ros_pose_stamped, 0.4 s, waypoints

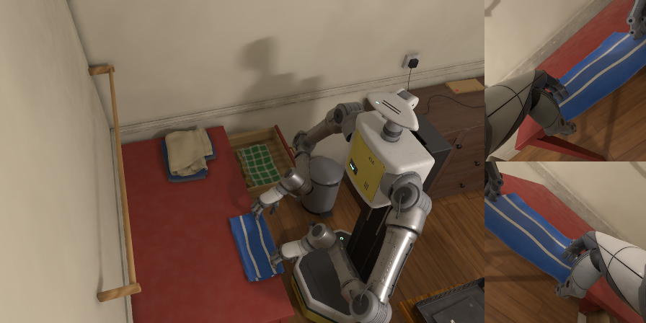R 473 -128 834, 16 2 -99, 98 10 17, 59, tips 12 13 134, 25 89 135, 6 89 136, -12 89 131. L 473 116 834, 16 -1 -99, -98 11 -16, 60, tips 12 -13 134, 25 -89 135, 6 -89 135, -12 -89 131. Base. Camera 876 829 2328, -20 -65 -74, -96 29 0
right_pose: {position: {x: 0.4731, y: -0.1284, z: 0.8336}, orientation: {x: 0.666, y: 0.741, z: 0.061, w: 0.056}}
right_gripper: {position: 0.0594}
right_thumb: {thumb_x: 0.0124, thumb_y: 0.0130, thumb_z: 0.1339}
right_index: {index_x: 0.0248, index_y: 0.0885, index_z: 0.1352}
right_middle: {middle_x: 0.0063, middle_y: 0.0888, middle_z: 0.1356}
right_ring: {ring_x: -0.0115, ring_y: 0.0894, ring_z: 0.1313}
left_pose: {position: {x: 0.4733, y: 0.1155, z: 0.8336}, orientation: {x: -0.664, y: 0.744, z: -0.059, w: 0.055}}
left_gripper: {position: 0.0599}
left_thumb: {thumb_x: 0.0124, thumb_y: -0.0130, thumb_z: 0.1343}
left_index: {index_x: 0.0248, index_y: -0.0891, index_z: 0.1354}
left_middle: {middle_x: 0.0063, middle_y: -0.0890, middle_z: 0.1354}
left_ring: {ring_x: -0.0117, ring_y: -0.0895, ring_z: 0.1313}
base: {forward: 0.0000, left: 0.0000, turn_left: 0.000}

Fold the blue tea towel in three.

right_pose: {position: {x: 0.4741, y: -0.1251, z: 0.8229}, orientation: {x: 0.646, y: 0.726, z: 0.175, w: 0.155}}
right_gripper: {position: 0.0614}
right_thumb: {thumb_x: 0.0129, thumb_y: 0.0128, thumb_z: 0.1339}
right_index: {index_x: 0.0248, index_y: 0.0887, index_z: 0.1352}
right_middle: {middle_x: 0.0063, middle_y: 0.0889, middle_z: 0.1356}
right_ring: {ring_x: -0.0115, ring_y: 0.0895, ring_z: 0.1313}
left_pose: {position: {x: 0.4743, y: 0.1079, z: 0.8223}, orientation: {x: -0.642, y: 0.731, z: -0.173, w: 0.153}}
left_gripper: {position: 0.0611}
left_thumb: {thumb_x: 0.0124, thumb_y: -0.0121, thumb_z: 0.1343}
left_index: {index_x: 0.0248, index_y: -0.0892, index_z: 0.1354}
left_middle: {middle_x: 0.0063, middle_y: -0.0900, middle_z: 0.1354}
left_ring: {ring_x: -0.0117, ring_y: -0.0905, ring_z: 0.1313}
base: {forward: 0.0000, left: 0.0001, turn_left: 0.000}
